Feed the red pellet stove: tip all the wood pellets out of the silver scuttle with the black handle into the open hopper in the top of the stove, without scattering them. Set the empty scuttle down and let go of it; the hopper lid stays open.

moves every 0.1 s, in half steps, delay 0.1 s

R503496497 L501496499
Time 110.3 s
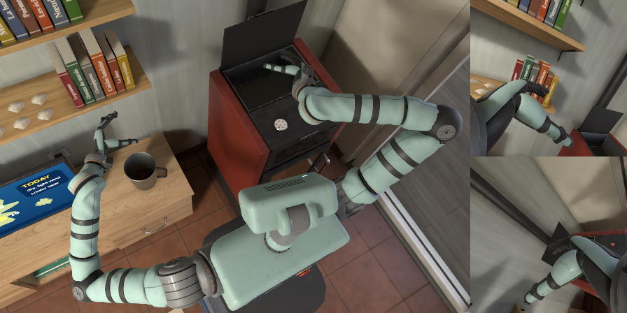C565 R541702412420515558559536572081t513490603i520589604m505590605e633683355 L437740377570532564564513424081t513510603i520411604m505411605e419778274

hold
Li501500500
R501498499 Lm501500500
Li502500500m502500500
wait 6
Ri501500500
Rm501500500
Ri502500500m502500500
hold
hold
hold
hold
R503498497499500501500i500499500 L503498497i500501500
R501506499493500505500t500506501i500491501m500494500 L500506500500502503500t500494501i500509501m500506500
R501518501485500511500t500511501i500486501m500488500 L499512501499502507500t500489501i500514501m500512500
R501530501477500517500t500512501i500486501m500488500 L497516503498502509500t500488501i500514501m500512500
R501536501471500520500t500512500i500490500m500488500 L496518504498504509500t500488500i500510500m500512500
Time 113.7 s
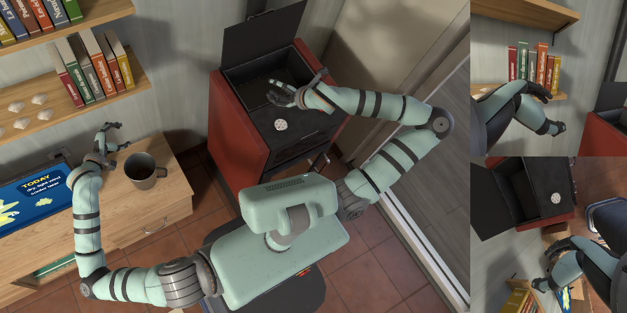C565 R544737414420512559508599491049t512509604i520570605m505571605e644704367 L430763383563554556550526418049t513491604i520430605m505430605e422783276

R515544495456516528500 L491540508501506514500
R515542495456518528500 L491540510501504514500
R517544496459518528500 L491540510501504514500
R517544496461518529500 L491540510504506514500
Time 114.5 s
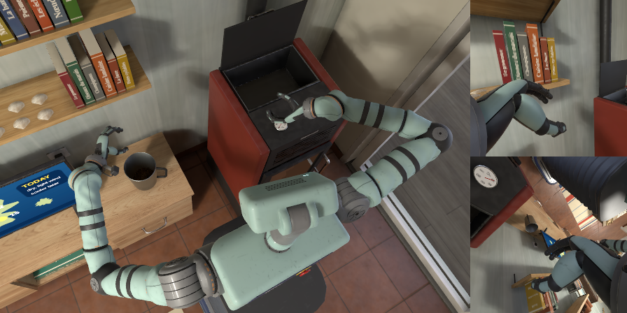C565 R551759414431520570458567439050t512508604i520570605m505571605e653721365 L426782389555565553536539415050t513492604i520430605m505429605e428789280

R511546491461520529500 L491542510502504515500
R509546490461520529500 L491540510502506515500
R506548487461520529500 L492542509501504514500
R502548486461520529500 L492542509500504516500
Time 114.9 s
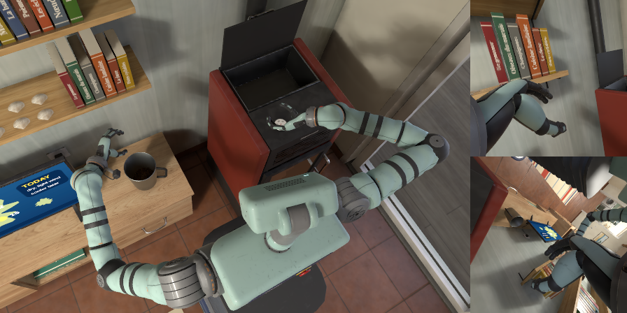C565 R554770412437527573435534432050t512508604i520570605m505571605e657733362 L423793391549570552527545415050t513492604i520430605m505429605e431792283

R498546485459520528500 L491540508500504516500
R495548485459522528500 L491540508500504516500
R488548484461522526500 L491540508497504516500
R482548481459520525500 L491538508497502516500
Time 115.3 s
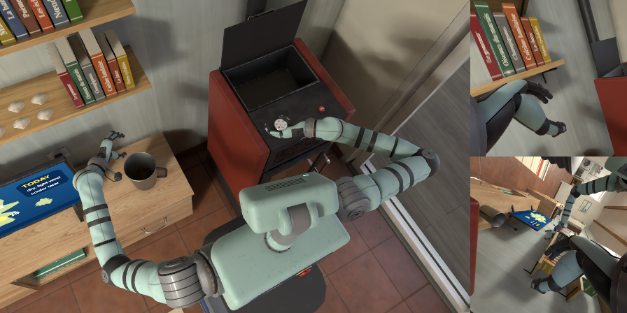C565 R553782410442536573421496439050t512508604i520570605m505571605e659750358 L421803394543575550518547414050t513492604i520430605m505429605e433794286

R476546482458520524500 L491538508497502516500
R472546480459520522500 L490536505495504514500
R465548477457520521500 L490534505495504514500
R459548477457518518500 L492534506495502514500
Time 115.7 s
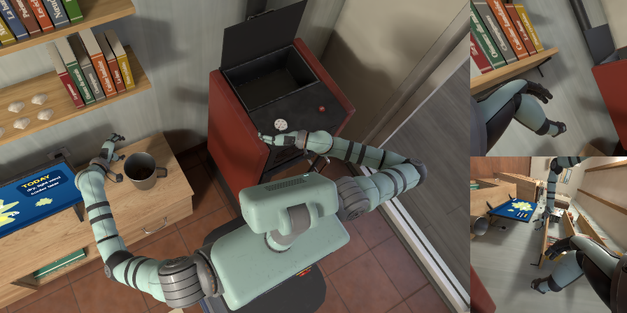C565 R548794406446548569416464459050t512508604i520570605m505571605e656764357 L419812396535581547511546412050t513492604i520430605m505429605e435794289

R452546476456516514500 L493532505495502514500
R446544473455516511500 L492530503497502513500
R442542472456514507500 L492528503497502513500
R437540471456512504500 L493526505497504513500
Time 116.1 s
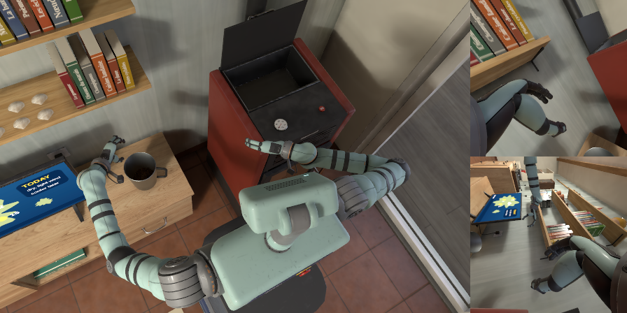C565 R537806401447563557418444487050t512508604i520570605m505571605e648773362 L417821397527586544504544410050t513492604i520430605m505429605e436794293

R430538470456510501500 L493526505497504513500
R425534471457510497500 L495526503497502513500
R422530471460510494500 L493524502497502513500
R422522471461508492500e415526548 L493520502496502510500
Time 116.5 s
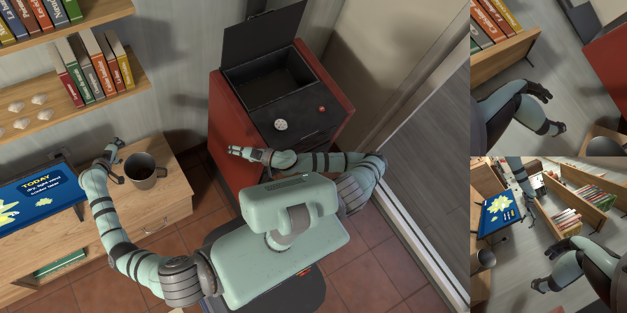C565 R521816394451579538419443514050t512508604i520570605m505571605e634782372 L415827399520589541497542409050t513492604i520430605m505429605e437793296

R425512476464510492500e415518545 L496518502498502509500
R431506481471510490500 L496518502498502509500
R441500485477508490500 L497516500498502509500
R457496488481508494500 L499512501498502509500
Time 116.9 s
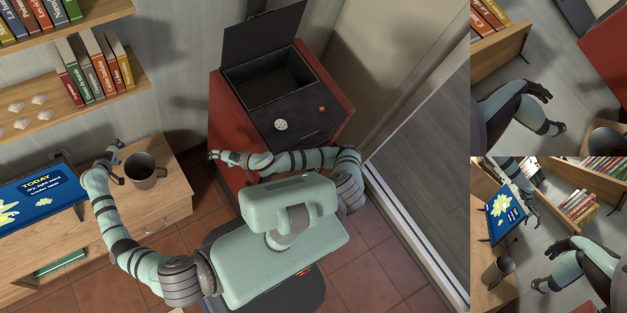C565 R504820389458589519418454534050t512508604i520570605m505571605e616787381 L413833399514591538493540409050t513492604i520430605m505429605e438793298

R477494493490506496500 L500504500
hold
hold
hold
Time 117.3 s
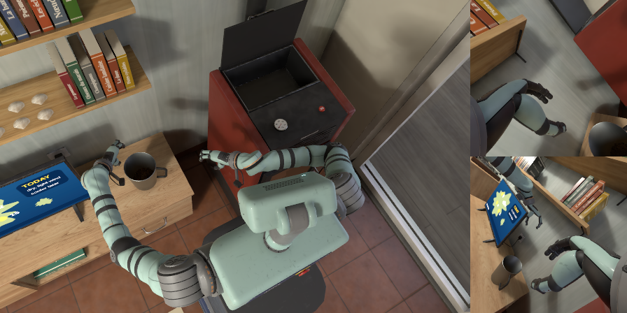C565 R498820387462592512418461541050t512508604i520570605m505571605e608789383 L413835400511592537490538408050t513492604i520430605m505429605e438793299

hold
hold
R501496499
R503494497 L501494499
hold
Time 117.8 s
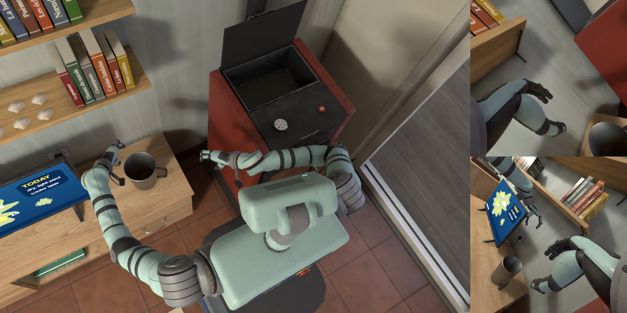C565 R498820387462592512418461541050t512508604i520570605m505571605e608789383 L413835400511592537490538408050t513492604i520430605m505429605e438793299

hold
hold
R501500499 L501500499
R501506499e501516493 L501506499e504512504
R501516499e502534486 L503514497e503522503
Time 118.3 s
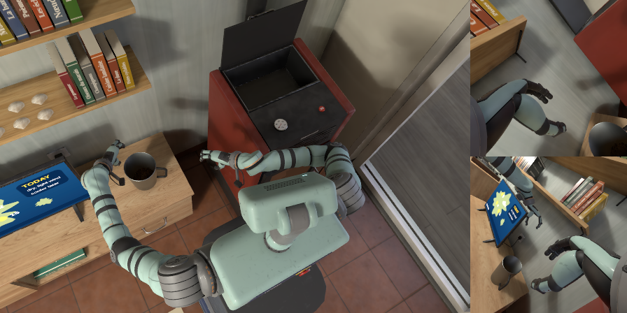C565 R498820387462592512418461541050t512508604i520570605m505571605e608789383 L413835400511592537490538408050t513492604i520430605m505429605e438793299

R501526499e502546486 L503524497e499532499
R501530499e501552487 L501530499e496538499
R501538499500500500500e499560486 L501540499e497544500
R500546500e500560484 L500546500e497546503
